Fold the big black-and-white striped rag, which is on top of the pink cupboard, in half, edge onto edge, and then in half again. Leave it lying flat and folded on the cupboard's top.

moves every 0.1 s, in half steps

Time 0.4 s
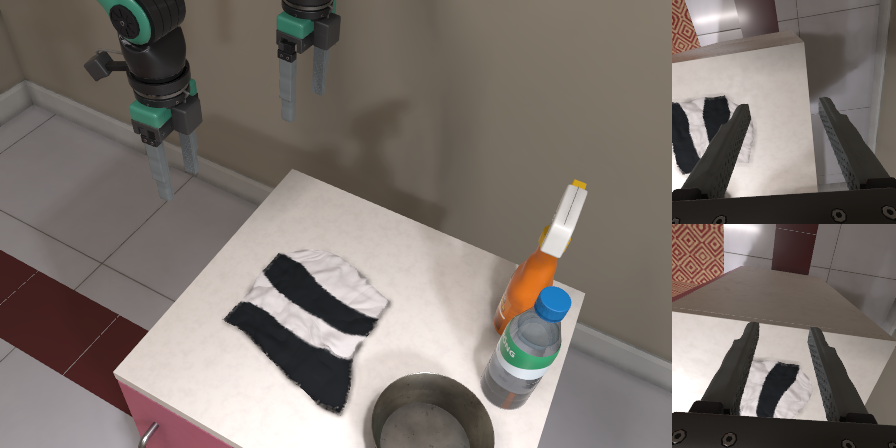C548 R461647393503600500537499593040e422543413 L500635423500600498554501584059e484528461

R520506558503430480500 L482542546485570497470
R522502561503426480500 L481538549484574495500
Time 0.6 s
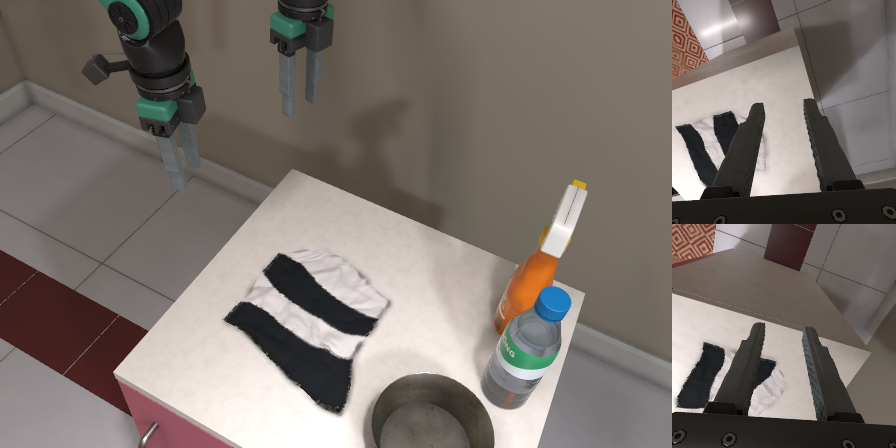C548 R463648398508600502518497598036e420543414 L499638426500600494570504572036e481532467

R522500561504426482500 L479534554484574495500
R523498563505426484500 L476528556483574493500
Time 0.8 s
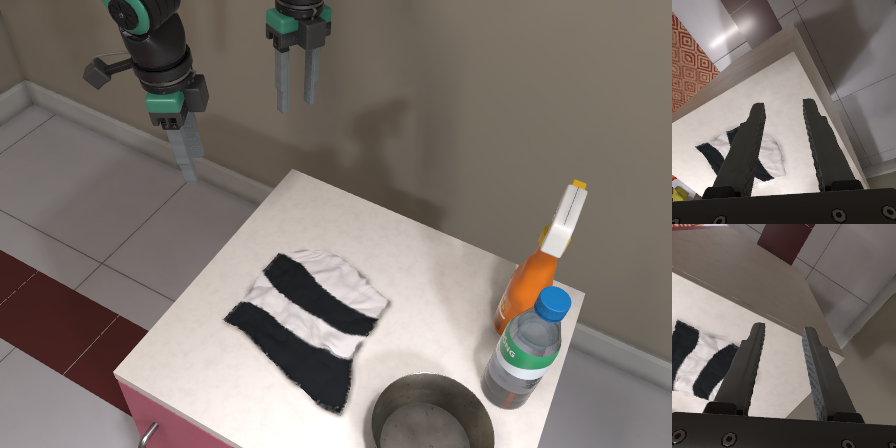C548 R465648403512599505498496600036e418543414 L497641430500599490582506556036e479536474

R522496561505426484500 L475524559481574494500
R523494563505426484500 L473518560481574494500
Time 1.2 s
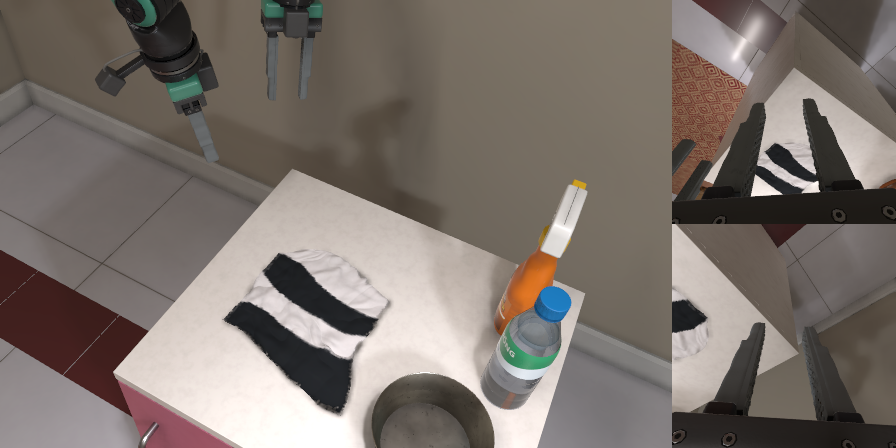C548 R468647412517598513459495591036e417543414 L493644440497598481598507519036e473541489

R522492561505426484500 L471510564482574492500
R522490561505424484500 L469508565482574492500
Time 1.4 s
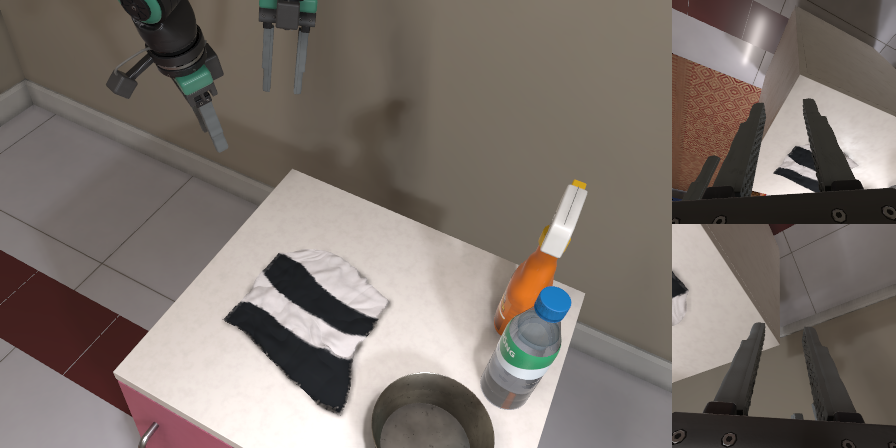C548 R470646417518597517441496581036e417543414 L491644445495597477600505499036e471542495

R523490563505424484500 L469506565481574490500
R519492551504438486500 L474504553485562492500
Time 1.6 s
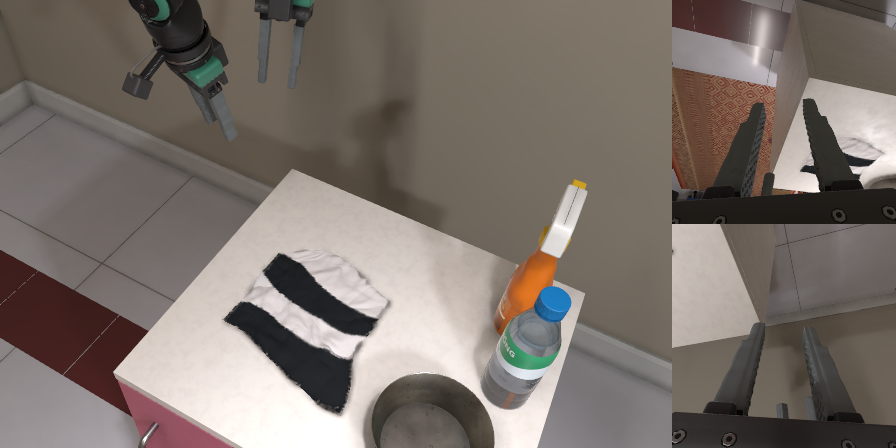C548 R472646422518596522426498567036e418543414 L488645450492596473598503479036e468543499

R511494533502460492500 L482504535490540494500
hold
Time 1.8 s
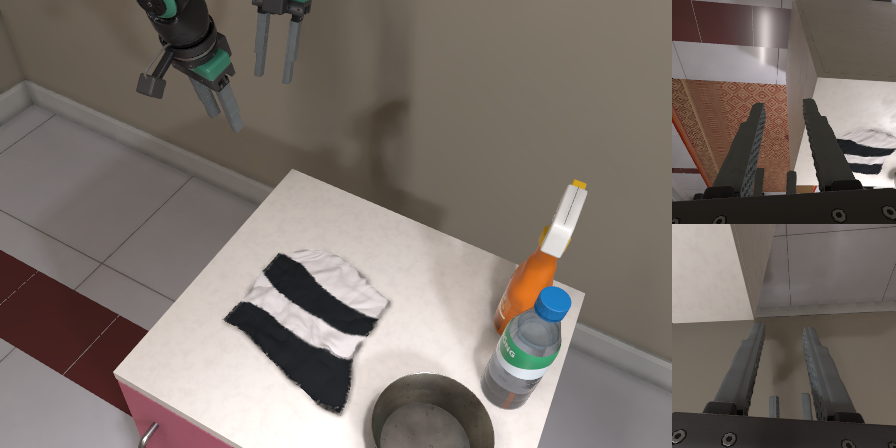C548 R472645425517595525419500559036e419543413 L487645453490595471595500468036e465543502

hold
hold
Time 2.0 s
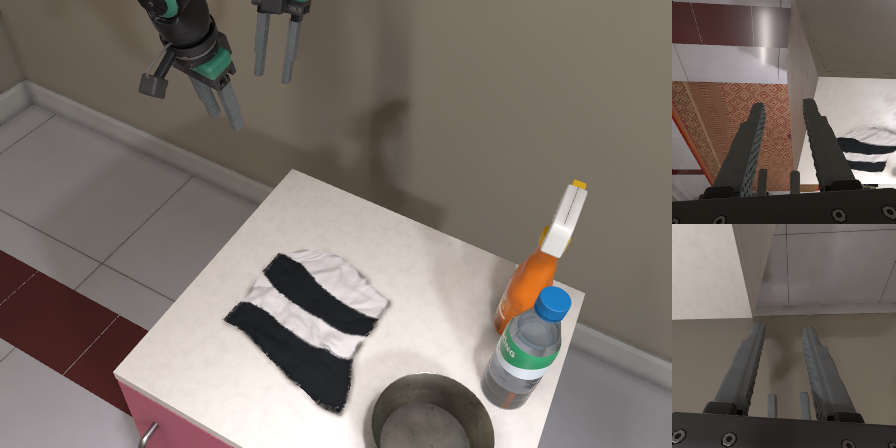C548 R472645425517595525418500557036e419543413 L487645453490595471594500467036e465543503

L500500500
hold
B505495500
B513488500
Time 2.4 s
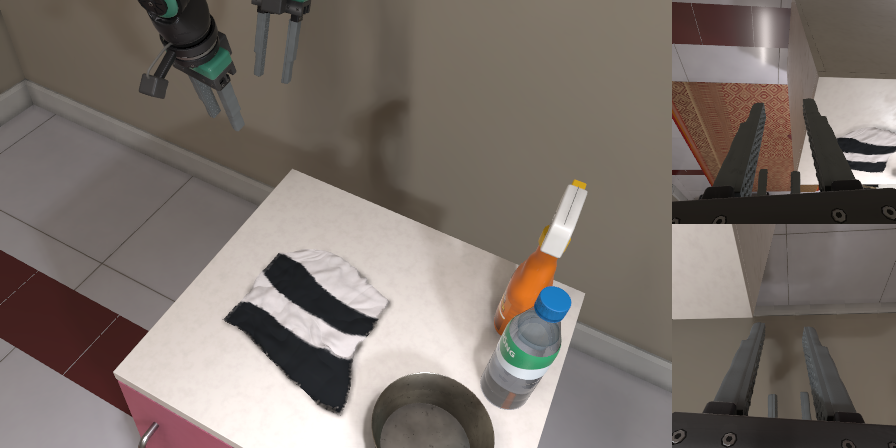C548 R472645425517595525418500558036e420543413 L487645453490595472594500467036e465543502

B523479499
R501500497 B532471499
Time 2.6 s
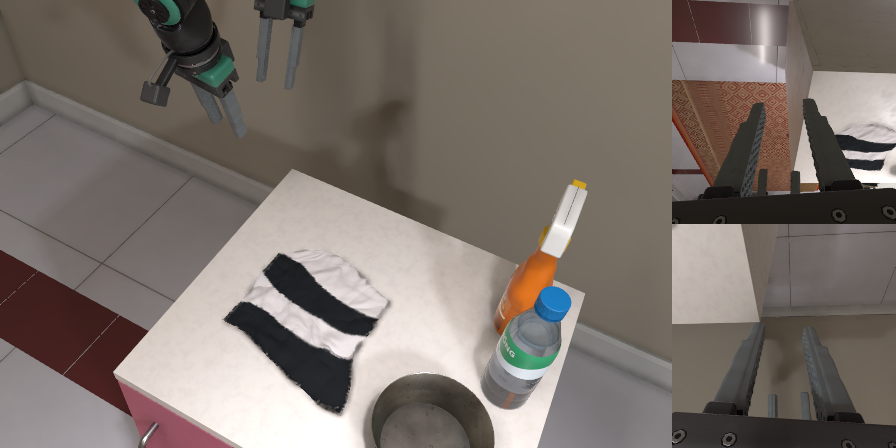C548 R474645421517595525418500558036e421543408 L488645449490595471594500467036e467543497

B539464499
B545458499
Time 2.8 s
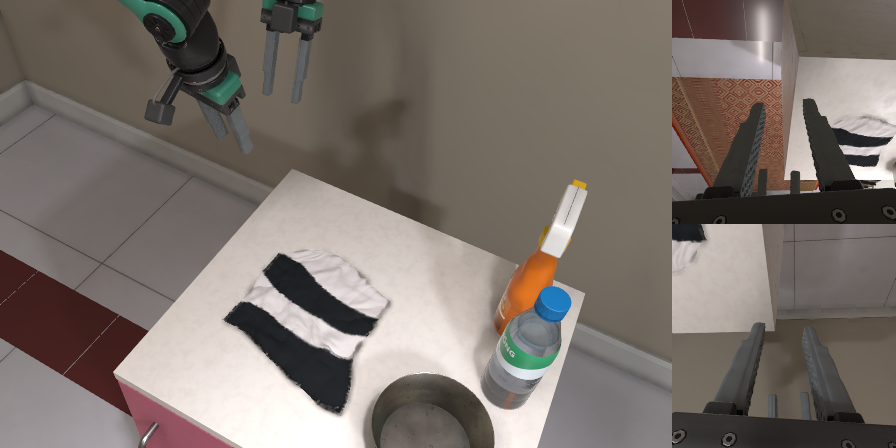C548 R478645410517595525418500558036e425543398 L492645438490595471594500467036e471543487

B549455499
B552452499
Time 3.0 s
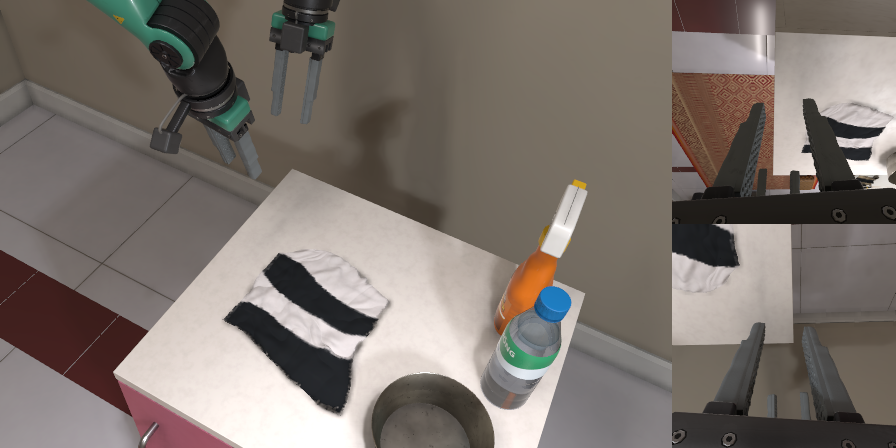C548 R481645401517595525418500558036e429543386 L496645428490595471594500467036e475543475

B552452499
B551453498
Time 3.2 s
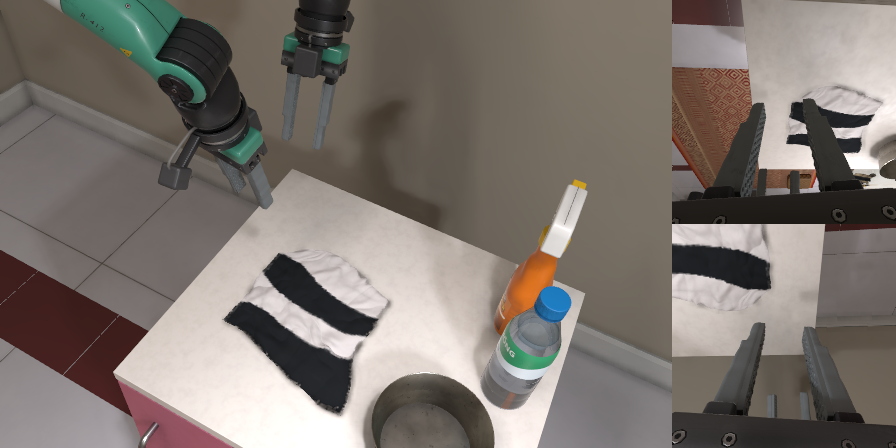C548 R487645383517595525419500558036e434543372 L502645411490595471594500467036e480543461

B548456498
B544460499
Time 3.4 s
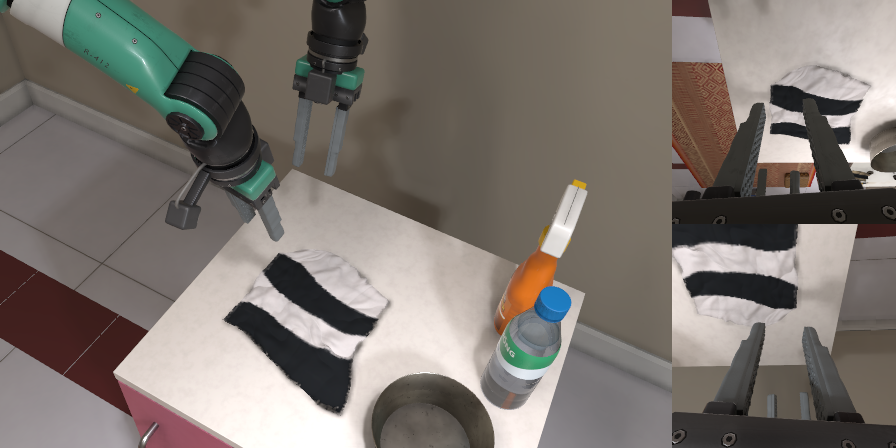C548 R492645370517595525419500558036e438543360 L506645398490595471594500466036e485543449

B538465499
B530472499
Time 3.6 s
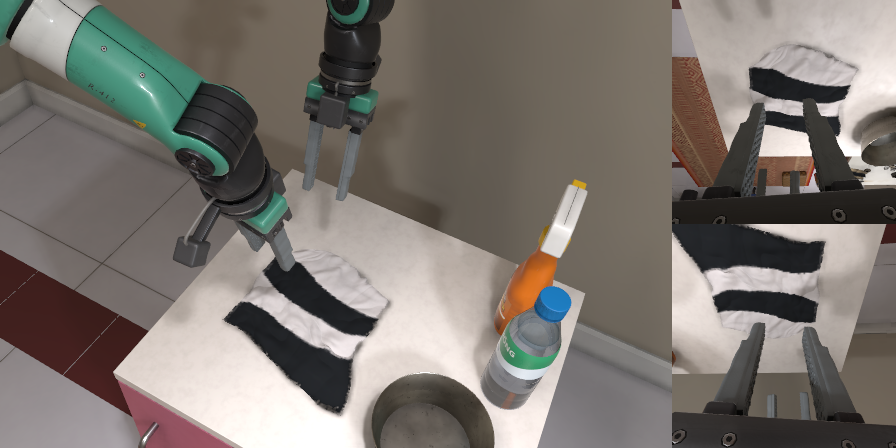C548 R495645360517595525419500558036e442543349 L510645388490595471594500466036e489543438

B521480499
B512489500
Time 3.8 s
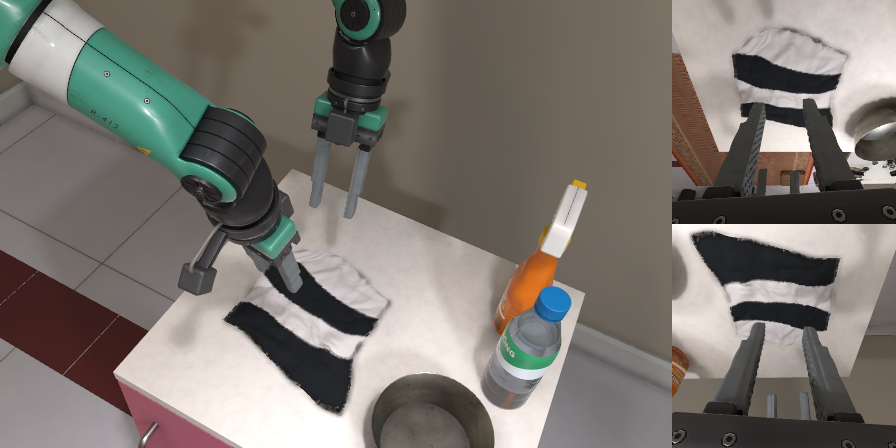C548 R497645355517595525419500558036e444543343 L512645382490595471594500466036e491543432

hold
hold
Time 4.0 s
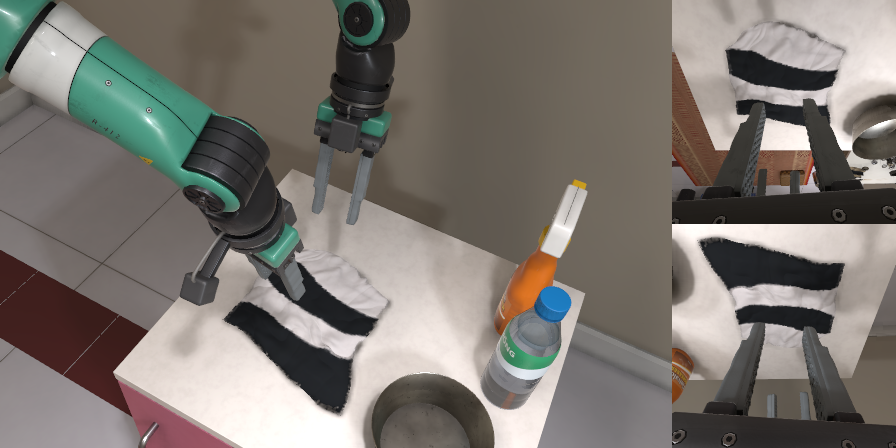C548 R498645352517595525419500558036e445543341 L513645380490595472594500466036e492543430

hold
hold
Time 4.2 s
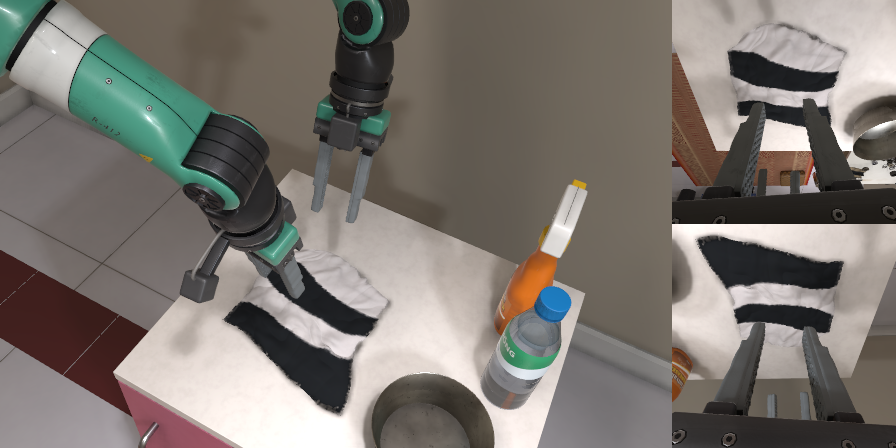C548 R498645353517595525419500558036e445543342 L513645380490595472594500466036e492543431

hold
R500504500 L500504500
R500514500e500514500 L500514500e500514500
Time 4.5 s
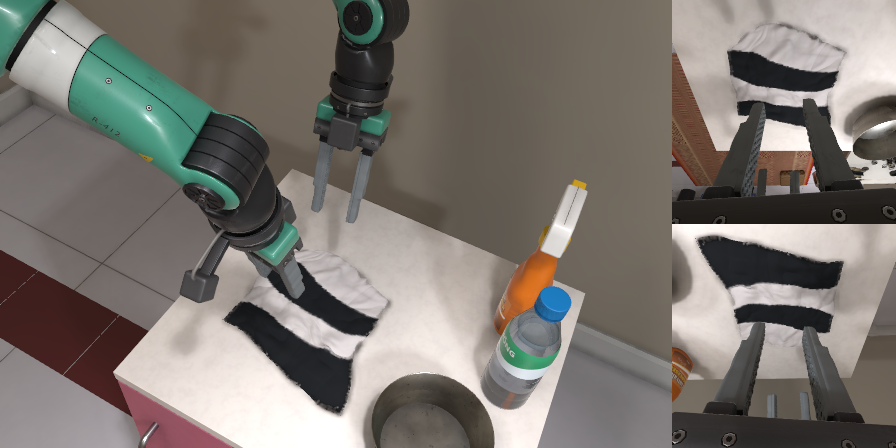C548 R498645353517595525419500558036e445543342 L513645380490595472594500466036e492543431

R500530500e500530500 L500530500e500530500
R500548500e502546499 L500548500e502546499
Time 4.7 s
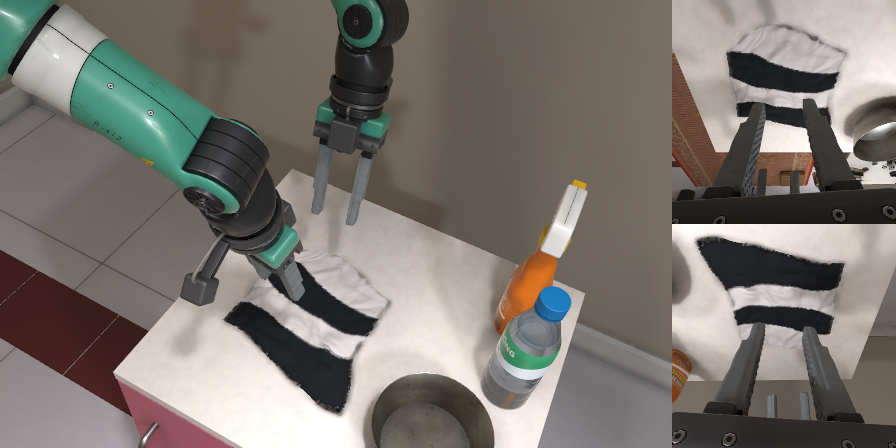C548 R498647353518595525419500558036e445544342 L513647380490595471594500466036e492544430

R500564500e511554499 L500564500e507554492
R500568500e511556499 L500568500e507556492
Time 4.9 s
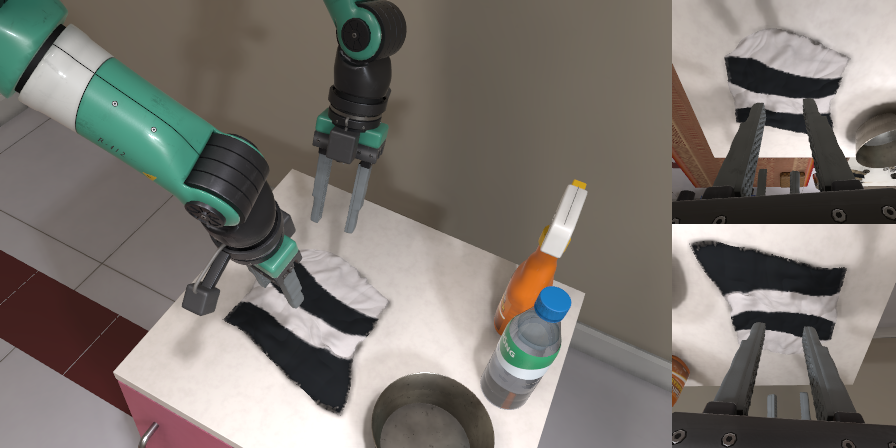C548 R498650353517595525419500558036e446548342 L513650380490595472594500466036e492548430

R500564500e506558499 L500564500e504558495
R500560500e502558499 L500560500e502558499
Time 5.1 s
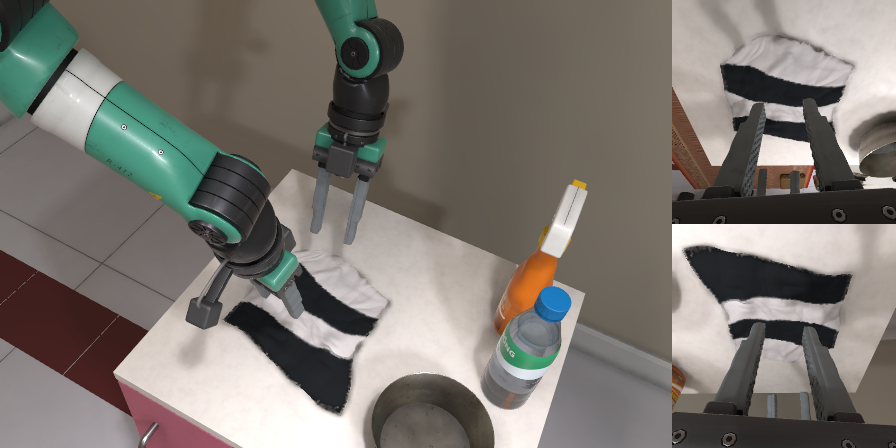C548 R498657353518595525419500558036e447553342 L513657380490595471594500466036e493553429

R500558500e500558500 L500558500e500558500
R500558500e500558500 L500558500e500558500
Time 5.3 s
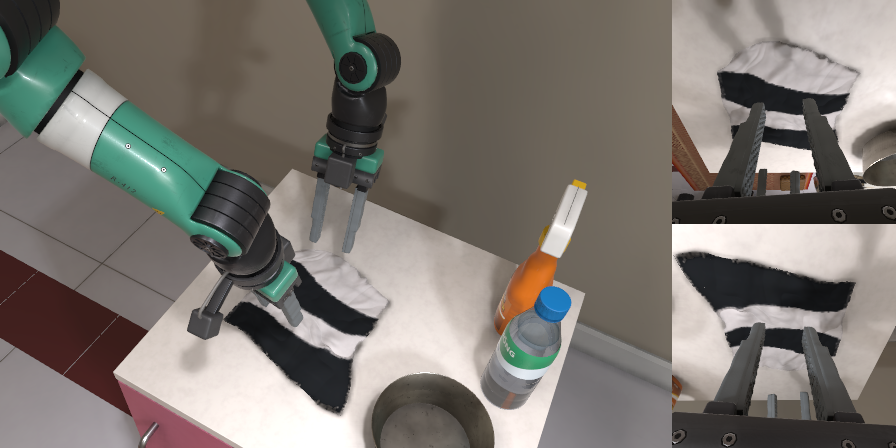C548 R498660353517595525419500558036e447557342 L513660380490595471594500466036e493557429

R500556500e498558501 L500556500e498558501
R500550500e492558502 L500550500e494558506
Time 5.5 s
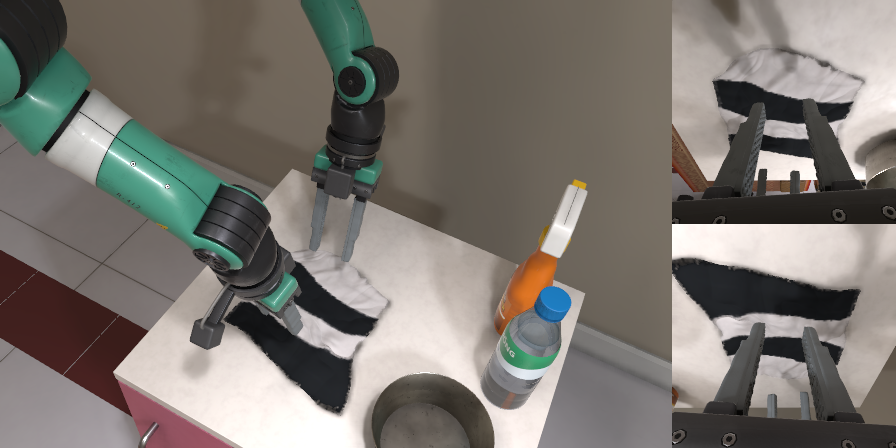C548 R498665353517595525419500558036e447562342 L513665380490595471594500466036e493562429

R500538500e485554502 L500538500e491554512
L500522500
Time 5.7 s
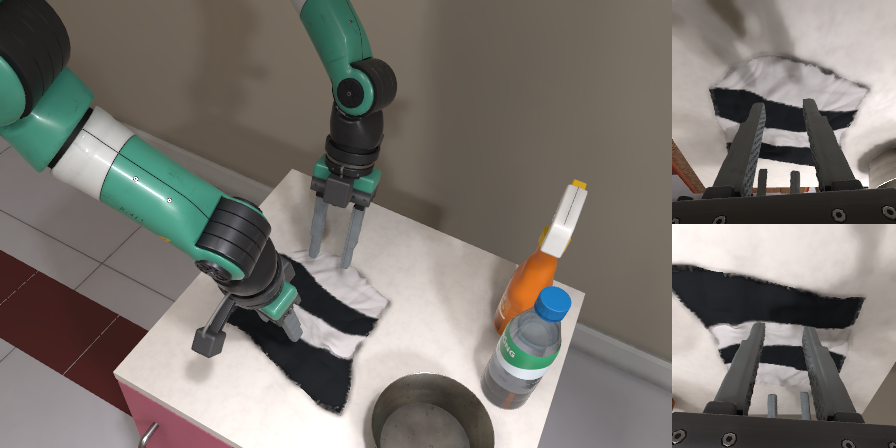C548 R498669353517595525419500558036e446566342 L513669380490595472594500466036e492566430

R500510500
hold
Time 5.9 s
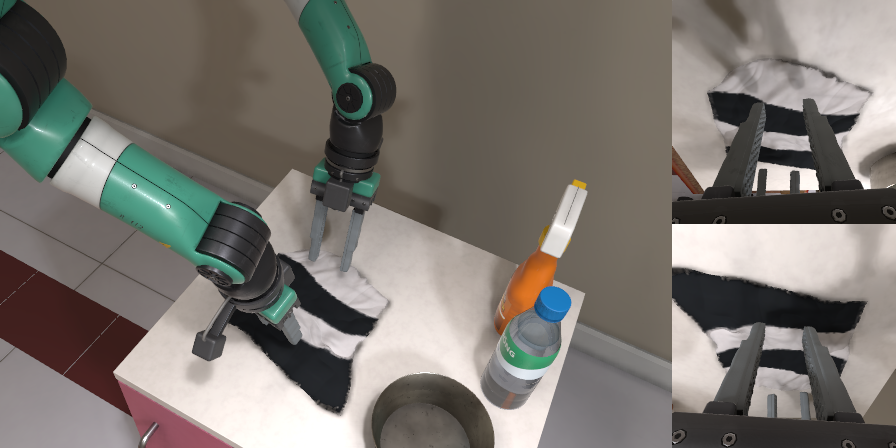C548 R498671353517595525419500558036e445568342 L513671380490595472594500466036e491568431

hold
hold
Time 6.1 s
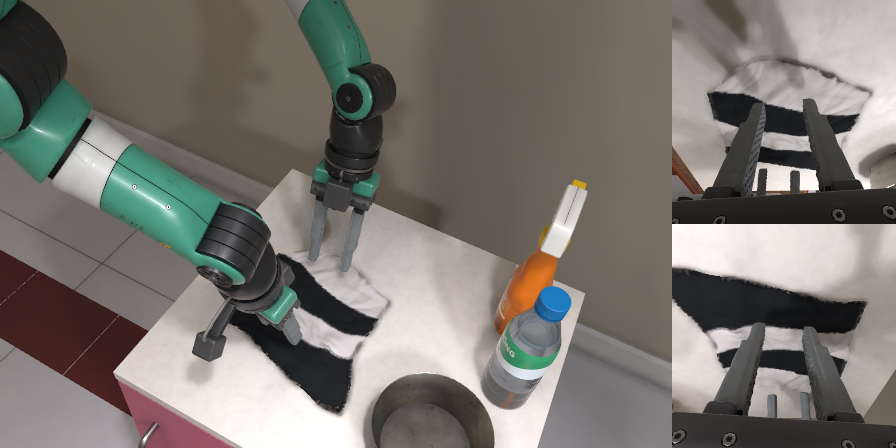C548 R498671353517595525419500558036e445568342 L513671380490595472594500466036e491568431

R513510495 L513512495502500499500
R522520490498500501500 L524520489
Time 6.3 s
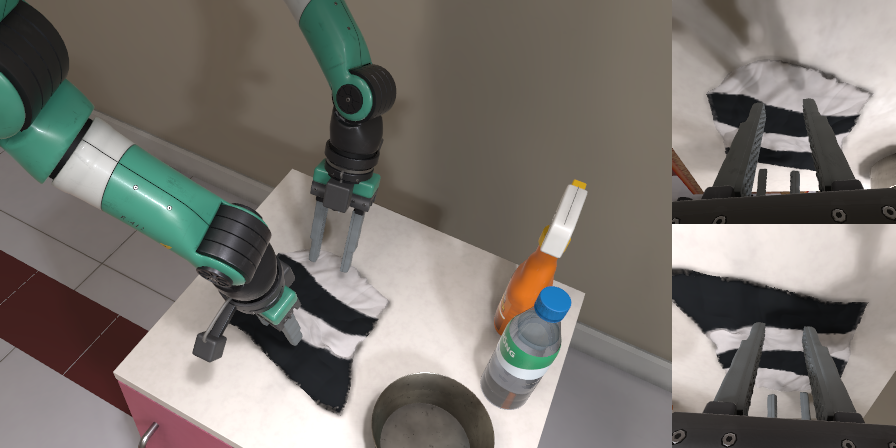C548 R498671352517595525419500558036e445568342 L513671380490595472594500466036e492568430

R525528488 L525528488
R517530490 L518528492
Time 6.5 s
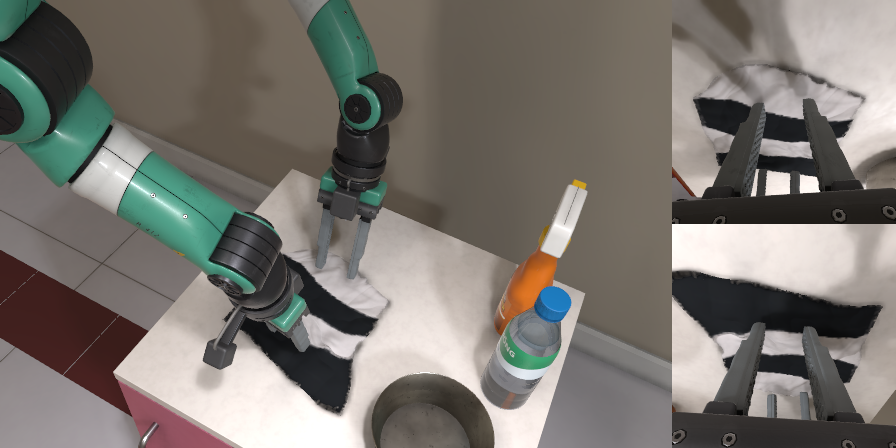C548 R501674351517595524419500558036e450568341 L516674379490596472594500466036e495568427

R505528497 L508526498
R500522500 L503522501
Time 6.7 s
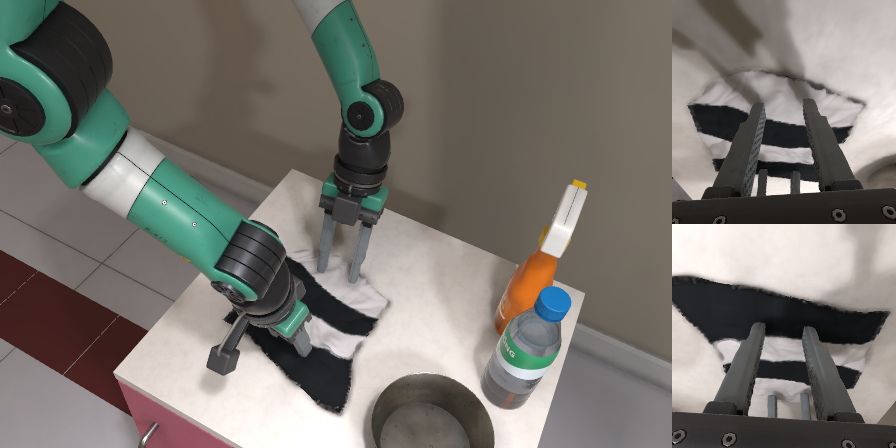C548 R501676351517596524419500558036e454568341 L516676379490596472594500466036e497568424

R500514500 L502516499
hold
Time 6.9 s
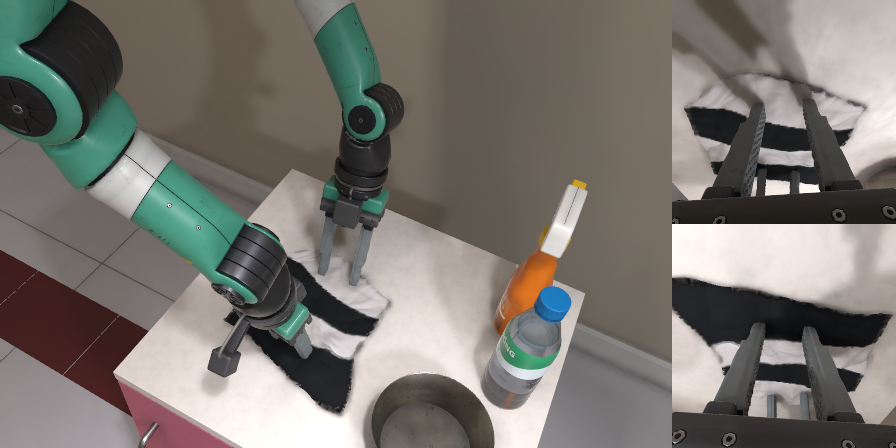C548 R501677351517596524419500558036e456568340 L516677379490595472594500466036e499568422

R497506499498502501490 L498506501502502499490
hold
